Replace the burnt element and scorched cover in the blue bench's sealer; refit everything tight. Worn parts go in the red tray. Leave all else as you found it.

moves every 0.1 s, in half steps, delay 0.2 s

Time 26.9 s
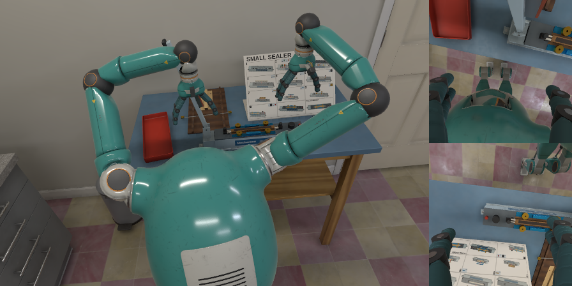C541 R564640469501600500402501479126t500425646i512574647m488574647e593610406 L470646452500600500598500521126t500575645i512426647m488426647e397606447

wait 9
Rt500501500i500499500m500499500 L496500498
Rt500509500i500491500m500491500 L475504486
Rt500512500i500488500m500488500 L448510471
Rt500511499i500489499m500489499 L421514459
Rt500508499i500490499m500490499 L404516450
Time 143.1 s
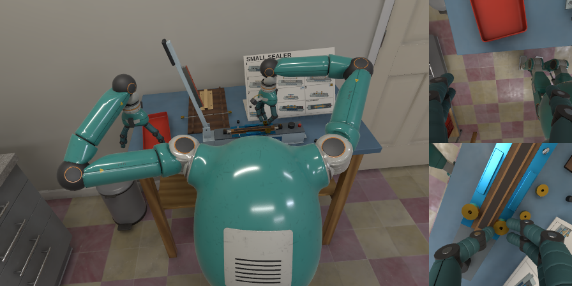C541 R540684488500600500443500582016t500483645i512516646m488516646e612622467 L420664440500600500600500490126t500575645i512426647m488426647e387641384

R498500500498618498500
R498498500498620500500
R500500500498620500500e493476486
R500500500498618498500t500501500i500499500m500499500
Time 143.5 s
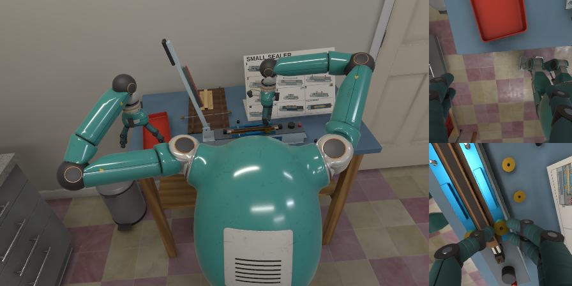C541 R539684488500600500538500593016t500482646i512516646m488516646e610616464 L420664440500600500600500490126t500575645i512426647m488426647e387641384

R498502502500588498500t500503499i500498499
R498504502500542500500t500506498i500496499m500496499
R500506500t500501500i500499500m500499500
Rt500503499i500498499m500497499
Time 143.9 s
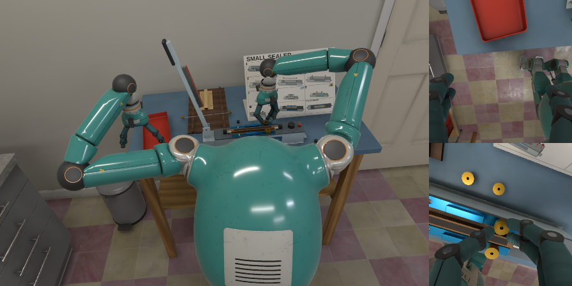C541 R539684488500600500593500537015t500483645i512516646m488516646e608612462 L420664440500600500600500491126t500575645i512426647m488426647e387641384

Rt500506498i500495499m500495499
Rt500506498i500496499
R500502500500468500500t500504499e502500500
R500502500502420500500t500503499i500496499m500496498
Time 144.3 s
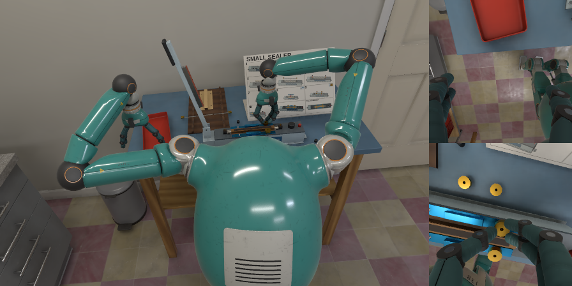C541 R539684488500600500595500532008t500488644i512513645m488513646e609612462 L420664440500600500600500490126t500575645i512426647m488426647e387641384

R500502498502390500500m500495498
R500502500502382502500t500505498i500494498m500494498e511528513
R502502500500380502500
R500502500502378500500e507524512
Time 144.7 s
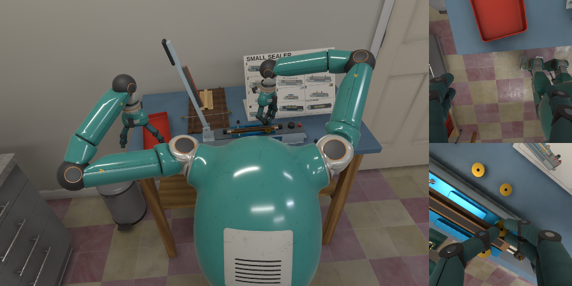C541 R539684488500600500569500573005t500490643i512512646m488513646e610614463 L420664440500600500600500490126t500575645i512426647m488426647e387641384

R500502500502380500500
R500502500502380500500e505522510
R500502500502380502500
R500502500502380502500
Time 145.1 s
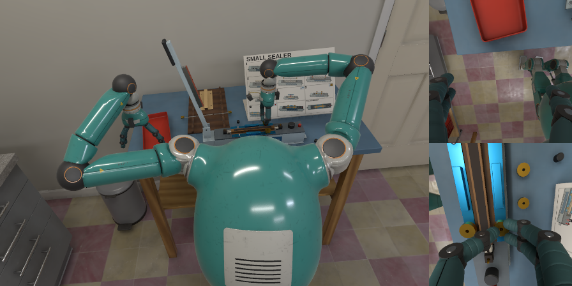C541 R539684488500600500487500599005t500490643i512512646m488512646e611620466 L420664440500600500600500490126t500575645i512426647m488426647e387641384

R500504500500380500500e503522510
R500504500502380500500
R500504500502382500500
R500504500500380502500e499524510
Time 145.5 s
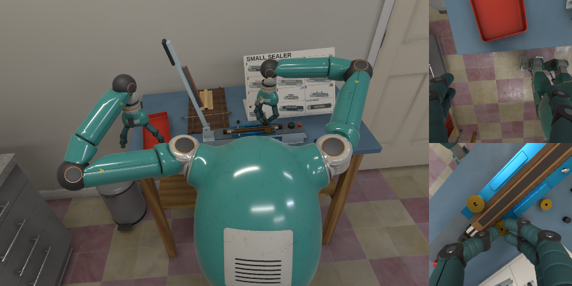C541 R539684488500600500414500551005t500490643i512512646m488512646e612625468 L420664440500600500600500491126t500575645i512426647m488426647e387641384

R500504502500380500500
R500504500502380500500e503522508
R498504500502380502500
R498504500500380502500e497520508
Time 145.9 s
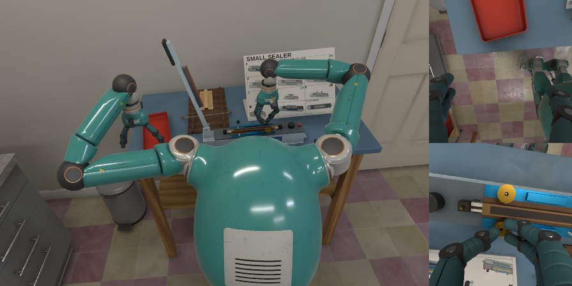C541 R539684488500600500403500477005t500490643i512512646m488512646e612630470 L420664440500600500600500490126t500575645i512426647m488426647e387641384

R498504500500380500500
R498504500500380500500
R498504500500380502500e497522508
R498504500500380502500
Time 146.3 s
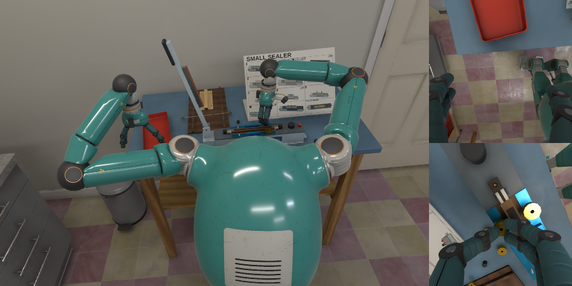C541 R539684488500600500467500406005t500490643i512512646m488512646e612634472 L420664440500600500600500490126t500575645i512426647m488426647e387642384

R498504500502380500500e495520508
R498504500502380500500
R498504500500412502500
R498504500500460502500
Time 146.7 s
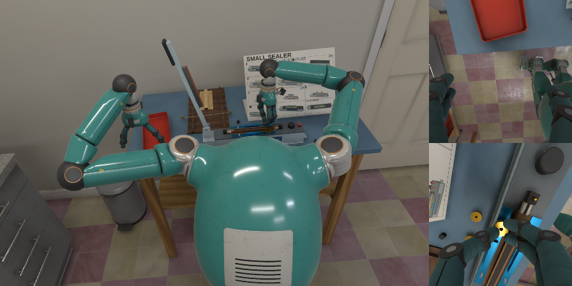C541 R539684488500600500553500415005t500490643i512512646m488512646e611638473 L420664440500600500600500490126t500575645i512426647m488426647e387641384

R498504500500490500500
hold
hold
R498502500t500503499i500496499m500496498
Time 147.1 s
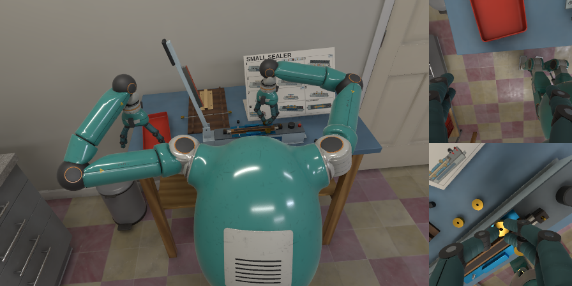C541 R539684488500600500582500443005t500490643i512512646m488512646e611641474 L420664440500600500600500490126t500575645i512426647m488426647e387641384

R498498500t500497500i500501499m500501499
R500496500500532500500t500492502i500506501m500505500e500486496
R500496500500578500500t500490502i500507501m500507501
R502498500500610500500i500506501m500506501
R502498500498618500500e501476492
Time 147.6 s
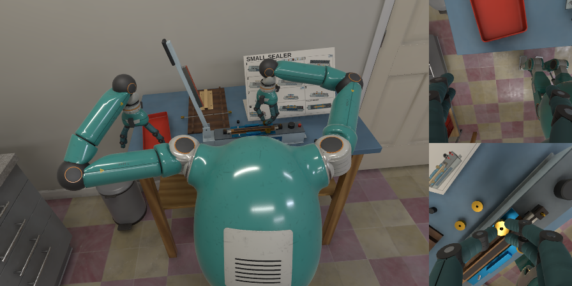C541 R539684488500600500571500430012t500485644i512515646m488515646e611640474 L420664440500600500600500491126t500575645i512426647m488426647e387642384

R502500500498620498500i500501500
R500500502498620498500t500501500i500499500m500499500
R500502500498618500500t500502499i500498499m500498499e503480492
R502500500498620500500t500506499i500495499m500495499
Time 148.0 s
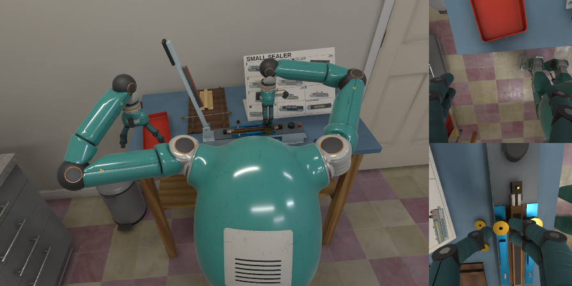C541 R539683488500600500491500400022t500480645i512519647m488519647e612635472 L420664440500600500600500490126t500575645i512426647m488426647e387641384

R502498498498620498500t500502500i500498500m500498500
R500500498498620498500t500505499i500496499m500496499e501474490
R500500500500620498500t500498501i500501501m500501501
R502500500500618498500
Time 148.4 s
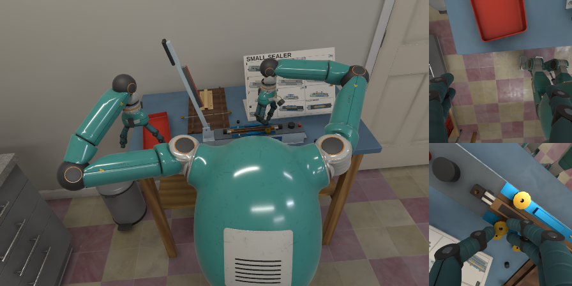C541 R539683488500600500417500444015t500484645i512516646m488516646e612631471 L420664440500600500600500490126t500575645i512426647m488426647e387641384

R500500498498618500500e503480490
R500500498498620500500
R500498500498620500500
R500500500498620500500e497474488
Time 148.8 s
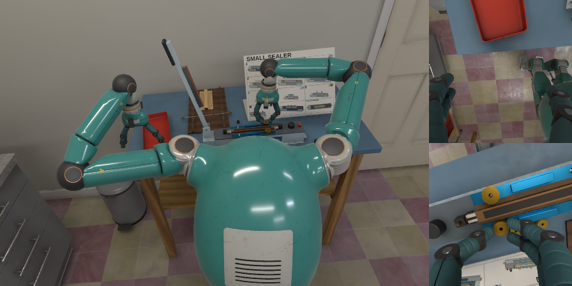C541 R539683488500600500404500529017t500483645i512517647m488516647e612626468 L420664440500600500600500490126t500575645i512426647m488426647e387641384

R500500500498620498500
R498500498498620498500
R498500500498620500500e493474488
R500500500498618500500
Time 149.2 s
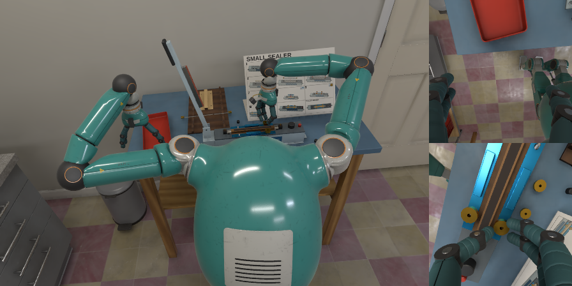C541 R539683488500600500463500593017t500482646i512517647m488517647e612621466 L420664440500600500600500491126t500575645i512426647m488426647e387641384

R500498500498618498500
R498500500498620498500
R498500500500620498500e489472487
R498500500500618500500t500501500i500498500m500499500
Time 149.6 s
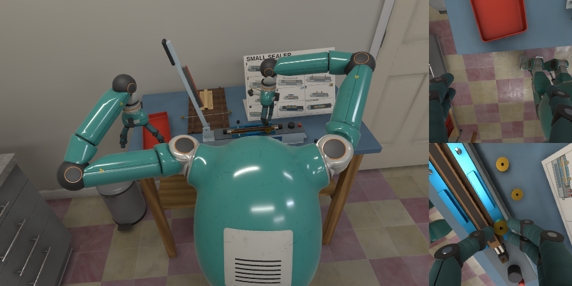C541 R539683488500600499549500587017t500482646i512517647m488517647e610616464 L420664440500600500600500490126t500575645i512426647m488426647e387641384

R500502500498588500500t500503499i500497499m500497499
R500506500498540500500t500506498i500495498m500494498
R500506502500510500500t500501500i500499500m500499500
R500504500t500503499i500497499m500498499
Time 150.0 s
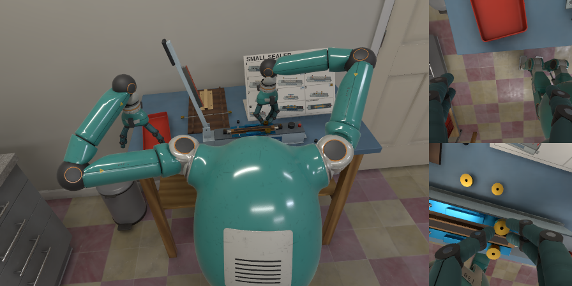C541 R539684488500600499594500533013t500484645i512515646m488515646e609611462 L420664440500600500600500490126t500575645i512426647m488426647e387641384

Rt500506498i500495499m500495499
Rt500503499i500497499m500497499
R500502500500468500500t500503499i500497499e500502502
R500504500502420500500i500496499m500496499
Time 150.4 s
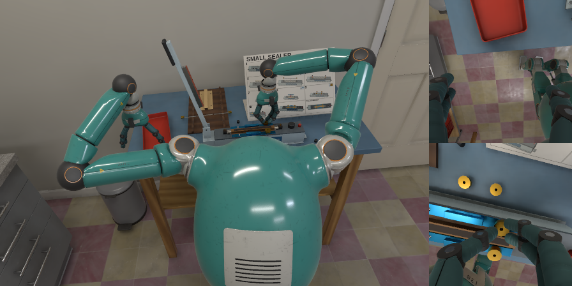C541 R539684488500600500595500532007t500489644i512513646m488513646e609611462 L420664440500600500600500490126t500575645i512426647m488426647e387641384

R500504500502390500500t500503499
R500504500500380502500i500495498m500495498e509528513
R500504500500378502500t500504498
R500504498502378500500t500505498i500494498m500494498
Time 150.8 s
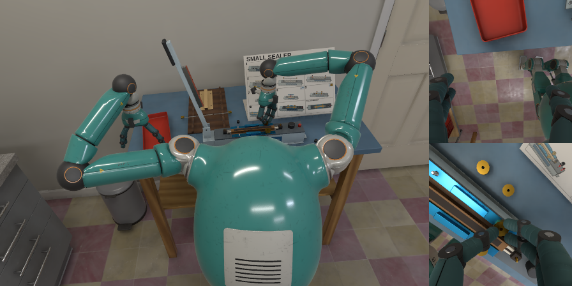C541 R539684488500600500561500580006t500489643i512512646m488512646e610614463 L420664440500600500600500490126t500575645i512426647m488426647e387641384

R500504498502378500500e505524512
R500504500502378500500
R500504500500380502500e507524510
R500504500500380502500
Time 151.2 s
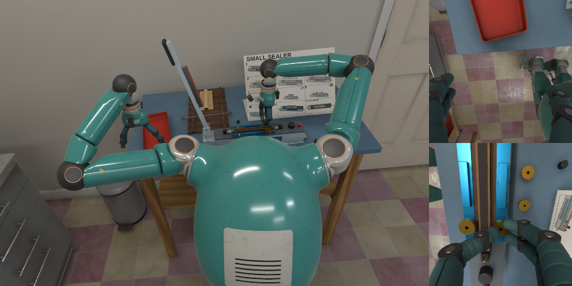C541 R539684488500600500476500597006t500489643i512512646m488512646e611619466 L420664440500600500600500491126t500575645i512426647m488426647e387641384

R500504500502378500500
R500504500502378500500e503522510
R500504500500378500500
R500504500500378500500e503524510
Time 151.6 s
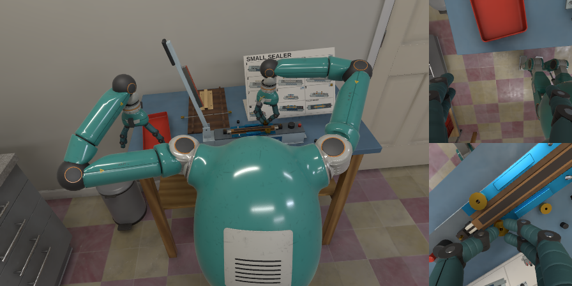C541 R539684488500600500410500543006t500489643i512512646m488512646e612625468 L420664440500600500600500491126t500575645i512426647m488426647e387642384

R500504500500378502500
R500504500502380502500e501522508
R500506500502378502500
R500506500502378500500e501522508
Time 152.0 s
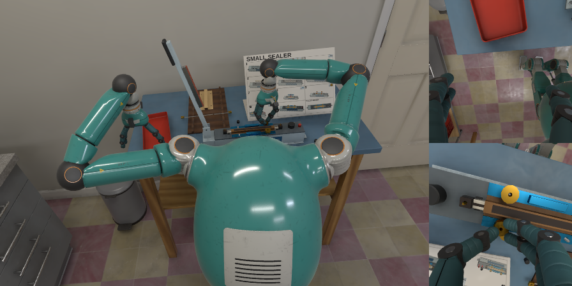C541 R539684488500600500410500457005t500489643i512512646m488512646e612629470 L420664440500600500600500490126t500575645i512426647m488426647e387641384

R500506500500378500500
R498506500500378500500e497520508
R498506500500378500500
R498506500500378502500
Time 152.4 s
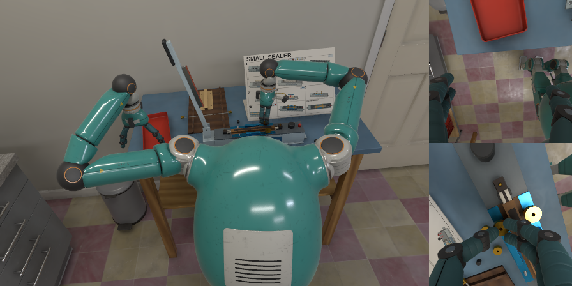C541 R539684488500600500467500406005t500489643i512512646m488512646e612634471 L420664440500600500600500491126t500575645i512426647m488426647e387641384

R498506500500380502500e497524508
R498506500502380502500
R498506500502408500500
R498506500500456500500
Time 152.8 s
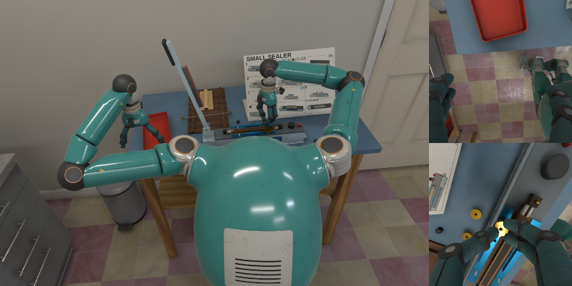C541 R539684488500600500552500414005t500489643i512512646m488512646e612638473 L420664440500600500600500490126t500575645i512426647m488426647e387642384

hold
hold
R498500502i500495498m500495498
R498496502500508500500t500501500i500498499m500498499e500490498
R498496502500548500500t500494501i500504500m500504500e502480494
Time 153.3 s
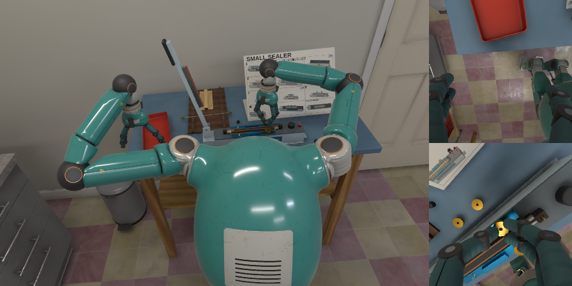C541 R539684488500600500582500442005t500489643i512512646m488512646e611640474 L420664440500600500600500490126t500575645i512426647m488426647e387642384

R500496500500594500500t500490502i500507501m500507501
R500498500498616500500i500508501
R502498500498618500500i500505500
R502502500498620498500i500502500e503478492
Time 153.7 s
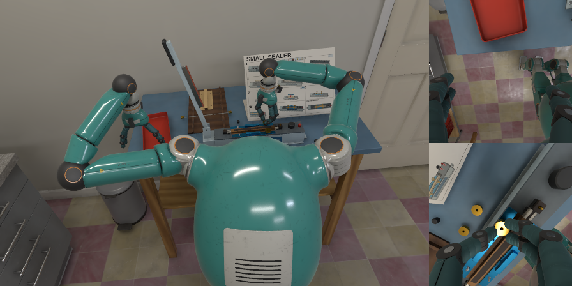C541 R539683488500600500556500417013t500485644i512515646m488516646e611637473 L420664440500600500600500491126t500575645i512426647m488426647e387642384

R502500500498618498500m500499500
R500498500500618498500t500504499i500497500m500496499
R502500500498620498500t500502500m500498500e499478492
R502500500498620500500t500503499m500497499
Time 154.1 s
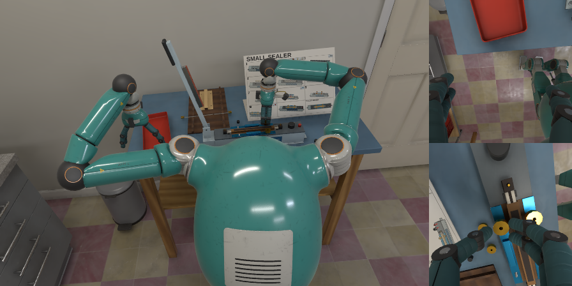C541 R539683488500600500472500404022t500480645i512520646m488519647e612633471 L420664440500600500600500490126t500575645i512426647m488426647e387642384

R502500498500618500500t500499500i500501500m500499500
R500500498498620498500t500500501i500500501m500501500e499474490
R500500498498620498500m500501500
R500500500498618500500i500499500
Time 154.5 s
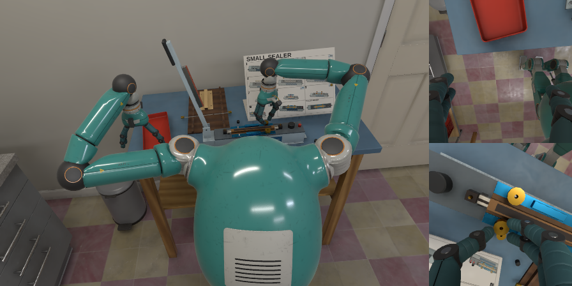C541 R539683488500600500408500461017t500482645i512517646m488516646e612629470 L420664440500600500600500490126t500575645i512426647m488426647e387642384

R500500498498620500500e499478490
R500500500498620500500
R498500500500618498500
R498500498498620498500e493474488
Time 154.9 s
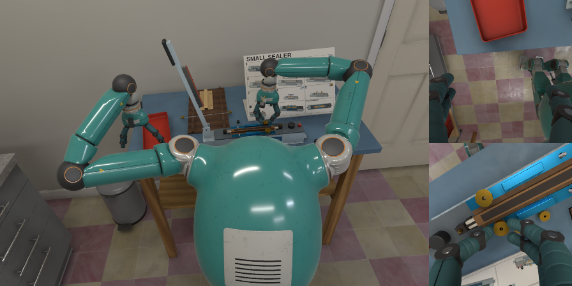C541 R539683488500600500412500548017t500482646i512517647m488517646e612624467 L420664440500600500600500490126t500575645i512426647m488426647e387641384

R498500498498620500500
R500498500498618500500
R500498500498618498500e493472488
R500500502498620498500
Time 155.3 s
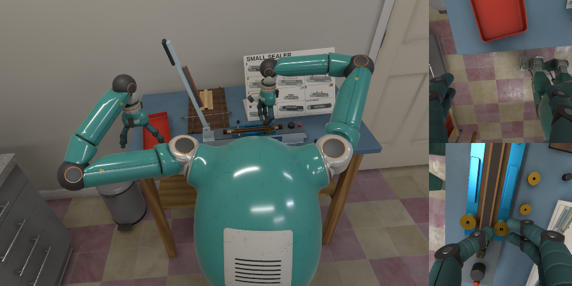C541 R539683488500600500482500598017t500482646i512517647m488517646e611619465 L420664440500600500600500491126t500575645i512426647m488426647e387642384

R498500500500620500500
R498502500498618500500e491472485
R500500502498610500500t500501499
R500502502500570500500i500499500m500498500
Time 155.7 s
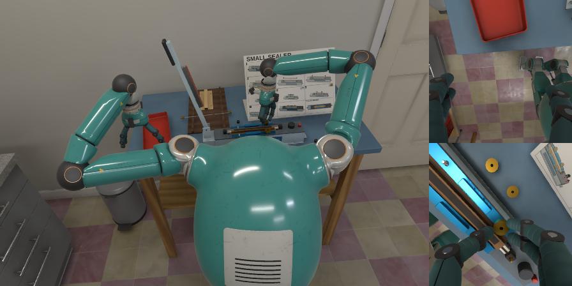C541 R539683488500600500556500583017t500482646i512517647m488517646e610614463 L420664440500600500600500490126t500575645i512426647m488426647e387641384

R500506500500526500500t500504500i500496500m500496500
R500508500m500496500
Rt500503499i500497499m500498499
Rt500504498i500496499m500497499
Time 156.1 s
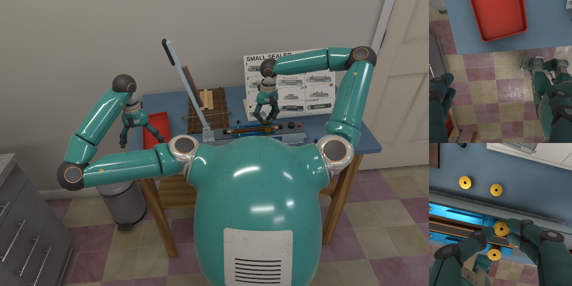C541 R539684488500600500595500532014t500484645i512516647m488515646e608610461 L420664440500600500600500491126t500575645i512426647m488426647e387641384

R500502500500492500500t500504498
R500502500500450500500t500505498i500495498m500496499
R500502498502406500500t500504499i500496499e507522512
R500504498502384500500
